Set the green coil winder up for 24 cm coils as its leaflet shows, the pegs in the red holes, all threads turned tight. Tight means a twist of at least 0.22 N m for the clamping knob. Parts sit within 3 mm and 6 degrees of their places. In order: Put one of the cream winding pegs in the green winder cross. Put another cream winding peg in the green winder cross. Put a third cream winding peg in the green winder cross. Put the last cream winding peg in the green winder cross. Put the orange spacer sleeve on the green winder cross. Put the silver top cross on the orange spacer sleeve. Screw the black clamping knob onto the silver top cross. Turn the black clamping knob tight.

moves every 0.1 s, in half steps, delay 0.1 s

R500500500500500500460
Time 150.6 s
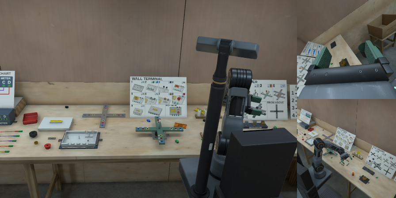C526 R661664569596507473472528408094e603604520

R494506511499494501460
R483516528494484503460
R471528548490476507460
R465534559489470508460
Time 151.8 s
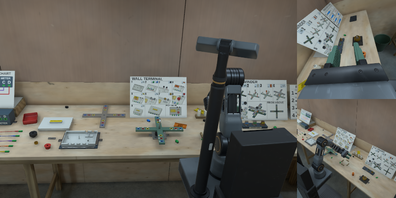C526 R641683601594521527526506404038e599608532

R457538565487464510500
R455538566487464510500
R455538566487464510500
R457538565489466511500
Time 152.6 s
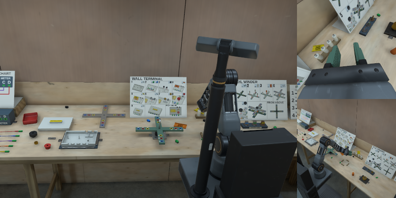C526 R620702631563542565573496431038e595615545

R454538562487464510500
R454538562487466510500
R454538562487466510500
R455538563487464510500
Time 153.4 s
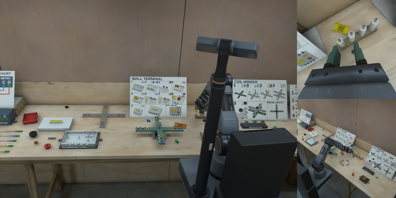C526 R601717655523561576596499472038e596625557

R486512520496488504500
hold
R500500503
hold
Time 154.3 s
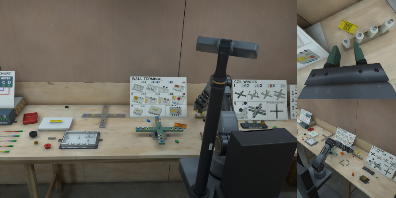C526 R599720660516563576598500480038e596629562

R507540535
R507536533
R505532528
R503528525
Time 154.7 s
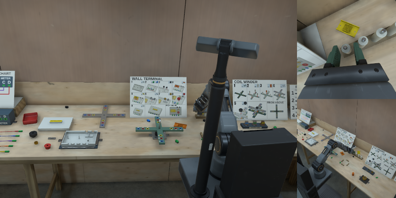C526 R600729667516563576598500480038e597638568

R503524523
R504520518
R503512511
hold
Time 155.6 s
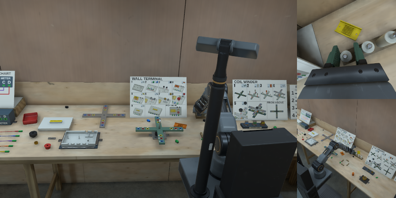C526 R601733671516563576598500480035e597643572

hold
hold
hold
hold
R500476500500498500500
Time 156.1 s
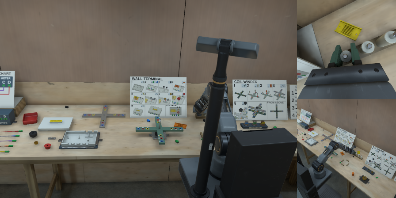C526 R601733671516563576598500480024e597643572

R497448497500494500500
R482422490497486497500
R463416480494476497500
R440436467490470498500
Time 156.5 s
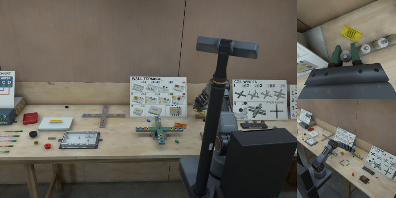C526 R598721669511564576599498487024e597636567

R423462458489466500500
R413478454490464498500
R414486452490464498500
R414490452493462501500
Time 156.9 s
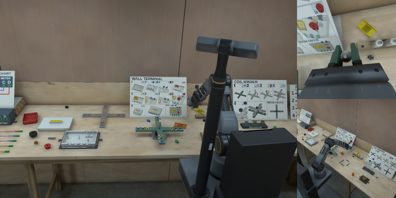C526 R579712659491570571599497516024e593625557

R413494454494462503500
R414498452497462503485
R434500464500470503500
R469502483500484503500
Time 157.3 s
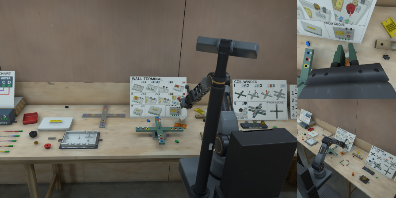C526 R563711650473572565592499539014e591622554

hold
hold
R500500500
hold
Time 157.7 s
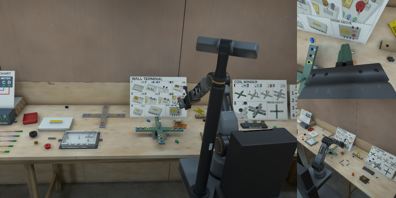C526 R561711649470571563590500543000e590622553

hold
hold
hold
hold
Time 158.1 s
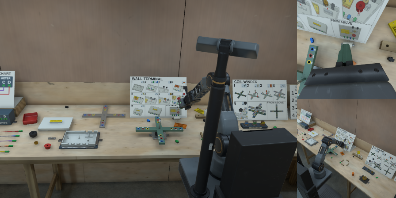C526 R561711649470571563590500543000e590622553

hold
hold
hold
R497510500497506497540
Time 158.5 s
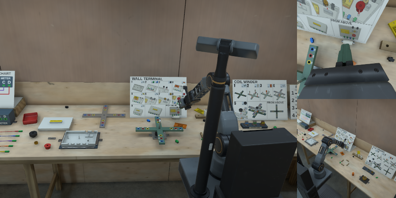C526 R561711649470571563590500543000e590622553

R496522501496514496540
R493530504497518494540
R494534503499520493540
R497530503500516494540
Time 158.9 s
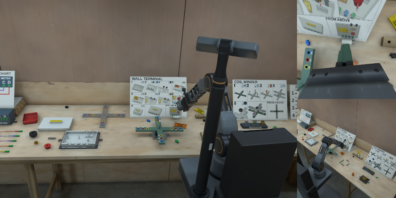C526 R560716649479574564594498533002e588623555

R496522504503512500540
R494518506507510501540e489512508
R496520501507510501540
R490530507510512504540
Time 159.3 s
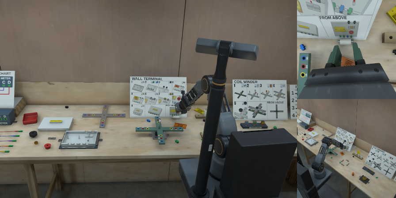C526 R560720650486573567597496524038e585627556

R487542507510512507537
R491524506508510509500
R497514500506506506500
R497508500503502503500
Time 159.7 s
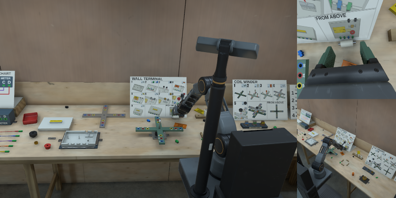C526 R558727651489567573599499516078e582631560

hold
hold
hold
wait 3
R497504520500502500500
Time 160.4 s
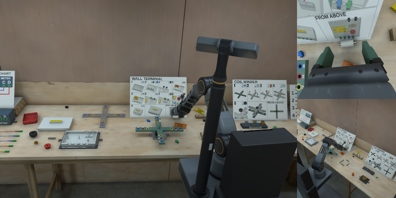C526 R558727651488567573599500516079e582631560

R495512538500504500500
R495520544500504500500
R495522538
R497526523500502500500
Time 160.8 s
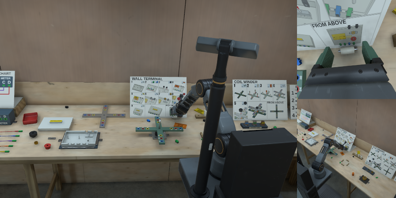C526 R556731660490567574599500514079e581638565

R500532508
R499532501
R500528500
R500516500
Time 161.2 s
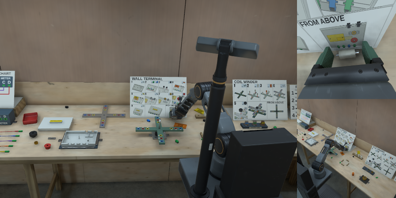C526 R556738661491567573599500513079e580643568

hold
R500500500
R500500500500500500475
hold
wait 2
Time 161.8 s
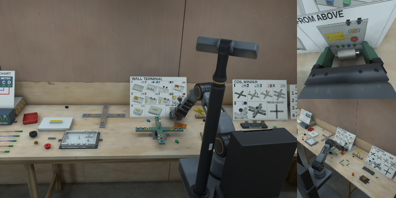C526 R556738661491567574599500513078e580643569

hold
hold
hold
hold
R500476500
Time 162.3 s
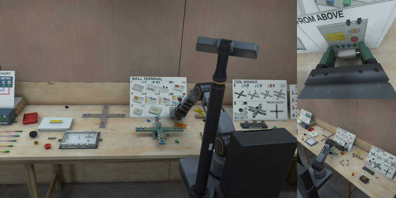C526 R556738661491567574599500513066e580643568

R500452500
R501430499
R509430494
R537454481500510500500
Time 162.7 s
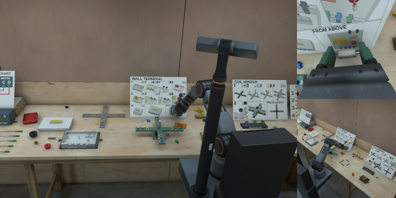C526 R557725660491567574599500513066e581635564

R570490465500520500500
R588518459500524500500
R592532454500526500500
R590538454500528500500
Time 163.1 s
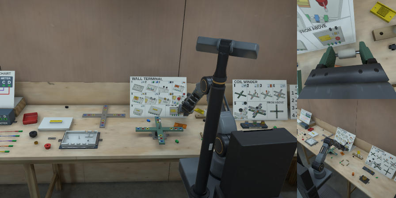C526 R574727652503567574600500496066e587630561

R582536458500528500500
R565530467500522500500
R544522476500514500500
R521522488
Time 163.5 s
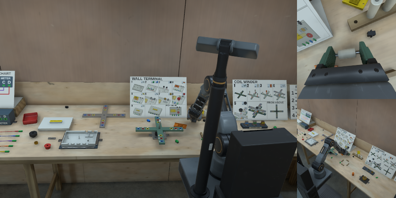C526 R587733645513567573598500482066e590629561

R506524497
R500526500
R500522500
R500514500
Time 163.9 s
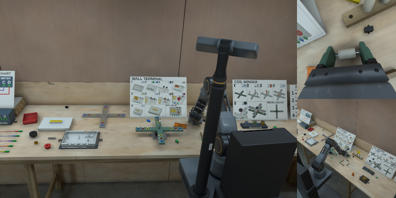C526 R589738644515567573598500480066e590633564

R500506500
hold
hold
R500506500499500501514
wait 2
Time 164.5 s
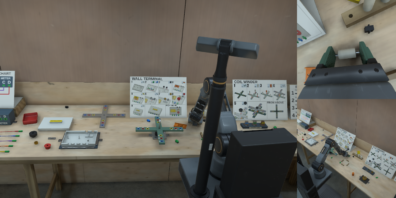C526 R589738644515567573598500480066e590633564

R500502500500500500500
R500500500
hold
R500484500
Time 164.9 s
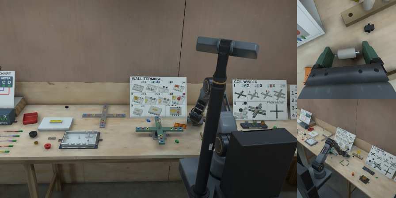C526 R589739644515567573598500480080e590633564

R500456500
R500444500499504507500
R500458500496508516500
R500480500494512523500
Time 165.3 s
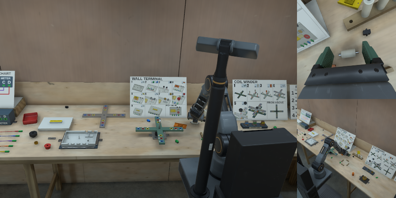C526 R589730644513569571597505477080e591627559

R500492500493514530500
R499498499491516531500
R500500500491516531500
R500500500491518531500
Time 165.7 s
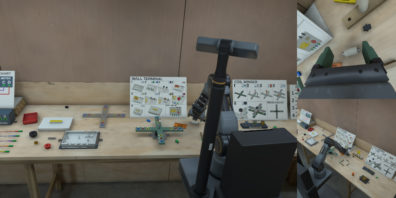C526 R589729644506574566592522466080e593626558

R500500497490518530500
R500500497488518528460
R500500500488516528460
R499500501487516530460
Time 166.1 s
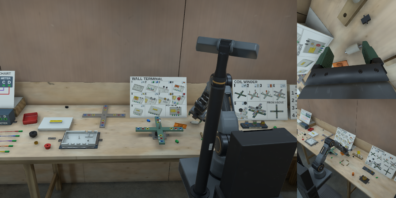C526 R589729644496581559577540451080e596625558

R500500500487518530500
R501500499487520527500
R500500497486520525467
R500500497484518527500
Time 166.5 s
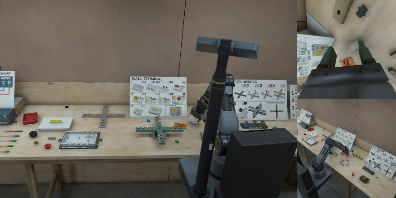C526 R589729643487585552560548436054e598626559

R500500500484518527500
R500500500484518527500
R499500499483520525500
R500500497483520525500
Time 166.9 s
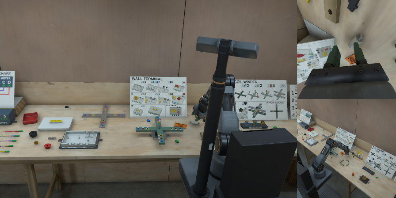C526 R589729643478587545542550424039e600627559

R500498500481518524500
R501498499481518524500
R500500497480518522500
R499500499480518522500
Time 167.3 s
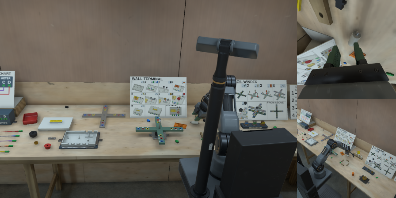C526 R589729643467588535519542411039e603629562

R500498500480518522500
R501498499477518522500
R500498497476518521500
R499500499477518520500
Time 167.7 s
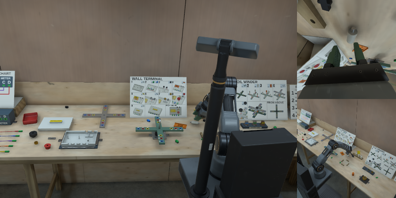C526 R589728642458587526502530405039e605631563

R500500497477518520500
R500498497476516518500
R500498497476516518500
R500498500479514515500
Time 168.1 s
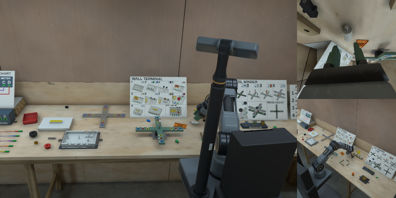C526 R589728642448584516485509402039e608635566

R500498500484508510500
R500500500490504507500
hold
R500500500
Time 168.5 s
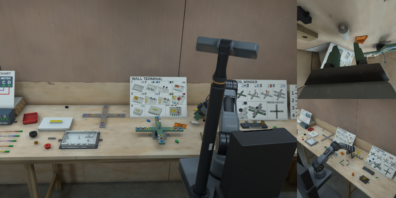C526 R589728642444582511480500402039e609637568

hold
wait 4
R501516499
R501532499
R501538499
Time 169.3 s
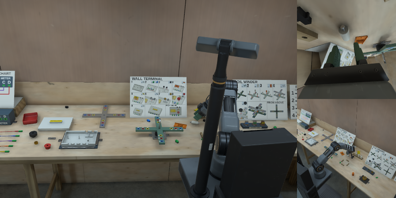C526 R589729642444582511480500402039e609638568

R500536500
R500534500
R500528500
R501516499
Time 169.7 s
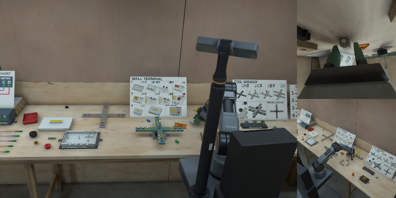C526 R589738642444582511480500402039e609643571

hold
R500500500
R500500500500500500475
hold
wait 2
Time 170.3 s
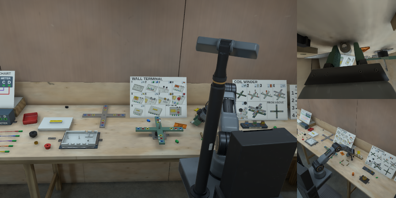C526 R589739642444582511480500402039e609643571

hold
hold
hold
hold
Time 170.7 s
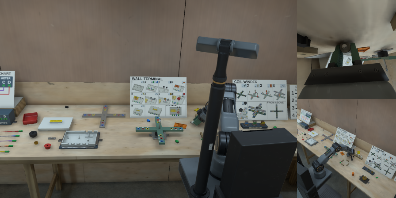C526 R589739642444582511480500402024e609643571

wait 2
R500476500
R499448499
R496422499
R492416497501498499500
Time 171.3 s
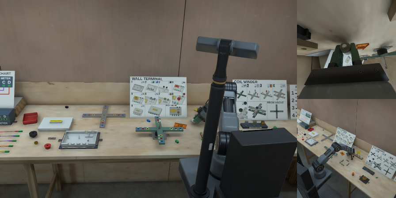C526 R589734641444582512480500402024e609640569

R483436494507490496500
R477464491516482493500
R475484491521476490500
R477490491524474490500
